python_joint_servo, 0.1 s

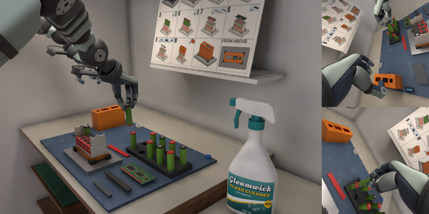R joints 133 10 59 97 47 2 -20, 554 15 160, 12 1 -99, 93 34 11, 10, tips 13 28 104, 20 50 105, 5 51 106, -8 34 49. L joints 152 39 19 94 17 -38 -69, 544 263 186, 0 0 -100, -70 71 0, 31, tips 12 -9 91, 13 -70 92, 5 -37 62, -8 -34 55. Torso joints 711. Base. Camera 192 -672 378, 55 79 -28, 81 -58 -2
right.servo_j([2.317, 0.169, 1.031, 1.701, 0.818, 0.043, -0.342])
right.gripper.move(0.010)
right.move_thumb(0.013, 0.028, 0.104)
right.move_index(0.020, 0.050, 0.105)
right.move_middle(0.005, 0.051, 0.106)
right.move_ring(-0.008, 0.034, 0.049)
left.servo_j([2.653, 0.686, 0.338, 1.637, 0.303, -0.657, -1.198])
left.gripper.move(0.031)
left.move_thumb(0.012, -0.009, 0.091)
left.move_index(0.013, -0.070, 0.092)
left.move_middle(0.005, -0.037, 0.062)
left.move_ring(-0.008, -0.034, 0.055)
torso.move(0.711)
base.move(0.000, 0.000, 0.000)

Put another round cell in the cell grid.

right.servo_j([2.403, 0.200, 1.081, 1.912, 0.883, 0.127, -0.194])
right.gripper.move(0.000)
right.move_thumb(0.014, 0.043, 0.099)
right.move_index(0.018, 0.044, 0.102)
right.move_middle(0.005, 0.044, 0.102)
right.move_ring(-0.008, 0.035, 0.048)
left.servo_j([2.651, 0.686, 0.338, 1.637, 0.302, -0.655, -1.199])
left.move_index(0.012, -0.070, 0.092)
